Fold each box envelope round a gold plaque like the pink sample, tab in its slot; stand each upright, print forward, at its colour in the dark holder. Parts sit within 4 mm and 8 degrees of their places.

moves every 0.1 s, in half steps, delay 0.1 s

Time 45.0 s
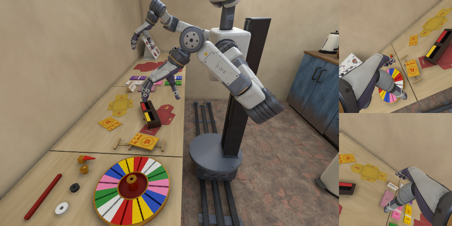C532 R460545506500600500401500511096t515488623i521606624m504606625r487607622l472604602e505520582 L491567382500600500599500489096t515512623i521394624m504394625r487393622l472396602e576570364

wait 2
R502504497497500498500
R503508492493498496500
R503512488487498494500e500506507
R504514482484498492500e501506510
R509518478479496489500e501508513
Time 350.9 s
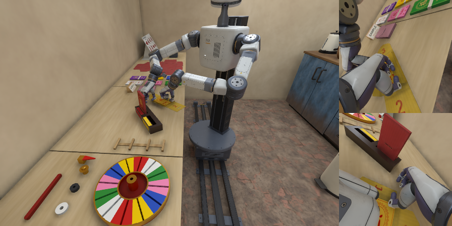C532 R465628485509599487427498431021t517522606i517572608m506543575r490540566l479539560e470576590 L496631490503600497571496430007t517469605i518436604m506456568r490458560l478460554e583586437

R513510510542492486500e493478451 Lm500500502
R508510505532494490500e496484457 Lt500501501i499499504
Lr500500499l500500499
R500502500 Lt500500501i499500503m500500499
R497500501501500498500 Lm500500498r500499498
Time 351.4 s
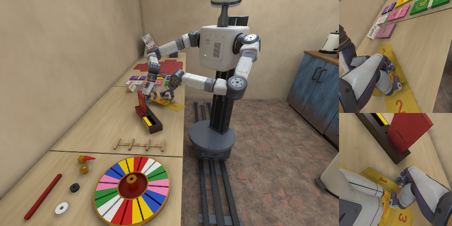C532 R468629488517598512432521430021t516522606i517572608m506543575r490540566l479539560e469573583 L496631490503600497571496430008t517469605i518436604m506456570r490459562l479460557e583587437

Lt500501501
R498502499500500500500 Li499499504
Lt500502501m500500501r499500501
Ll500500501
Li499498504m500500502r500501502
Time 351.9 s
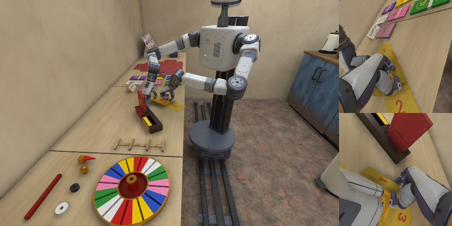C532 R468629488517598512432521430021t516522606i517572608m506543575r490540566l479539560e469573583 L496631490503600497571496430008t517469605i518436604m506456569r490459562l478460556e583586437

Lm500500502l500500502
R503506499502500501500
R510512504504498505500 Li499499503l501500500
R515514507504498505500 Lt500501501
R513508510 Lm500500499r500500499
R511502512 Ll500500499
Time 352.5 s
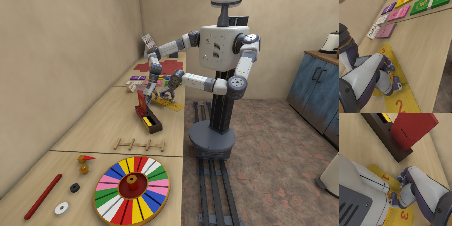C532 R470631490515598514432520430021t516522606i517572608m506543575r490540566l479539560e469574583 L496631490503600497571496430008t517469605i518436604m506456571r490459563l479460557e583587437

R511500512 Lm500500498
R511498512 Lr500499499
R513500513m500500499 Ll500500499
R515500514
R515502514
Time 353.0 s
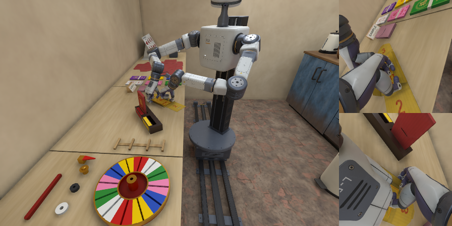C532 R472629492514598514432520430023t516522606i516575608m506544574r490540566l479539560e469574585 L496631490503600497571496430008t517469605i518436604m507456569r490459561l479460556e583586437

R513504513504500498500i501496499
R513504510i501495498
R509500508i501496499m500500501
R507498507i500496499
R507496507i500497500
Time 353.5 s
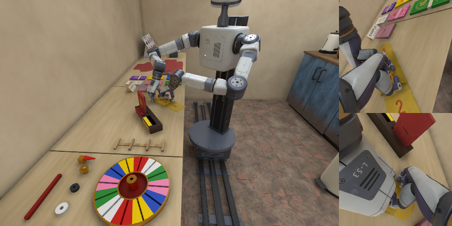C532 R475628495515598515432521430021t516522606i517571607m506543574r490540566l479539560e469573588 L496631490503600497571496430008t517469605i518436604m507456569r490459561l479460555e583587437

R507496507
R508498510496500502500i500499501
R510502511494500506500i500500501
R511508512489500510500
R511512512486500515500i500501501
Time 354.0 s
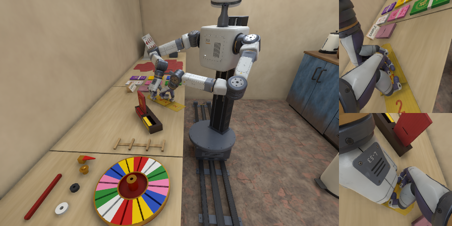C532 R478627498512599512431517430020t516522606i517570607m506543574r490540566l479539560e469573590 L496631490503600497571496430008t517469605i518436604m507456569r490459561l479460555e583587437

R508512510486500515500
R507510507487500513500i499502501
R502510504487500506500
R499512502486500496500
R496512500483500489500i500501500e505500534
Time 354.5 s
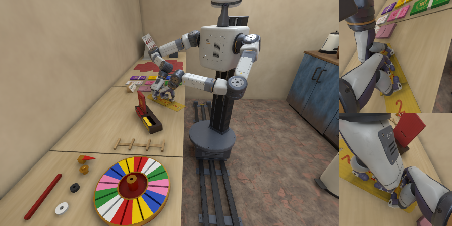C532 R479630499502600500430501428021t516522606i517572608m506543574r490540566l479539560e471576597 L496631490503600497571496430008t517469605i518436604m507456569r490459561l479460555e583587437

R496512500485500486500
R496512500486500484500
R496514500486500484500
R496514500490500489500
Rt500499502
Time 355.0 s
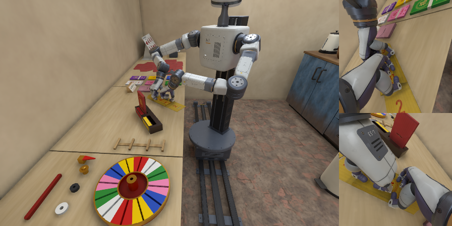C532 R479630499515598486430500428021t517522605i517572608m506543574r490540566l479539560e472576605 L496631490503600497571496430008t517469605i518436604m507456569r490459561l479460555e583586437

hold
hold
Ri500500499
R497512498
R497504498507502493500t500499503
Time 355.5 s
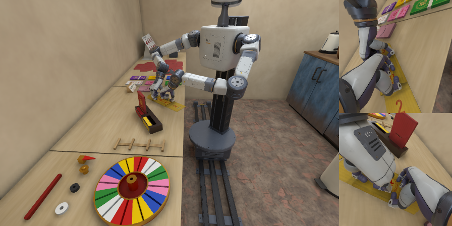C532 R479630499515598486430500428021t517522605i517572607m506543574r490540566l479539560e472576605 L496631490503600497571496430008t517469605i518436604m507456569r490459561l479460555e583586437

R496494500514502485500
R491484499512500489500i500501501
R485476502t500500499
R472482504
R459492505501500498500
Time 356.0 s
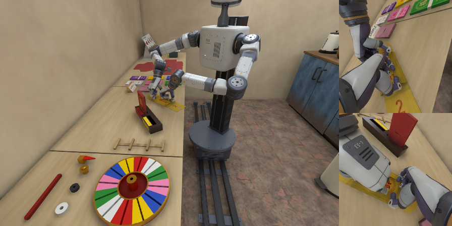C532 R477626500522597492431510429022t517521607i517573607m506543574r490540566l479539560e471573604 L496631490503600497571496430008t517469605i518436604m507456569r490459561l479460555e583586437

R455506500505500496500 L505518496
R458516495507500493500i500499500 L505510496
R472520492506500494500 L504502498
R485520493 L504496498
R498518496501500498500 L503492499t500502501i499498503m500500506r500502504l501501503
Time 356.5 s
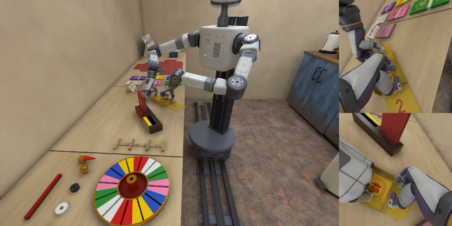C532 R469629500525597496431515429021t517521607i517572608m506543574r490540566l479539560e470572603 L497631490504600496571494430009t517470606i518435606m507456569r490459561l479460555e583586437

R501512498500500500500 L501492498
R501508498 L500494500
L500498500t500501500i500499501l500500502
R500502500 Lr499499501
hold
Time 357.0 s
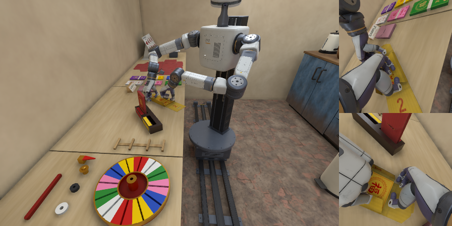C532 R469631499525597496431515429021t517521607i517572608m506543574r490540566l479539560e470573602 L497629490505600496571494430012t517472607i517433608m507457575r490460566l479461559e582585436

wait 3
R502498501
R503498502 Li500500499
hold
hold
L500502500
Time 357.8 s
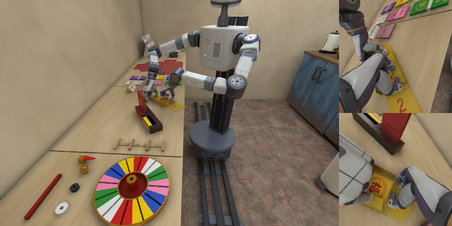C532 R469631500525597496431515429021t517521607i517572608m506543574r490540566l479539560e470573602 L497629490505600496571494430012t517472607i517434608m507457575r490460566l479461559e582585436

Li500501500
hold
R506500499
R511500497
R511500497
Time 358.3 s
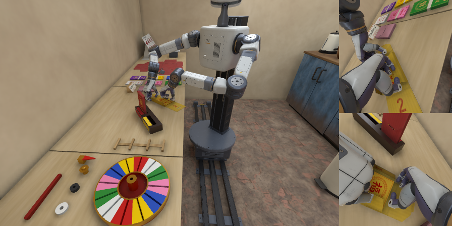C532 R470631499525597496431515429021t517521607i517572608m506543574r490540566l479539560e470574602 L497629490505600496571494430012t517472607i518434607m507457575r490460566l479461559e582585436

R509500501
R505500503e497492501 Li499500501
R505500503
R506500501
hold
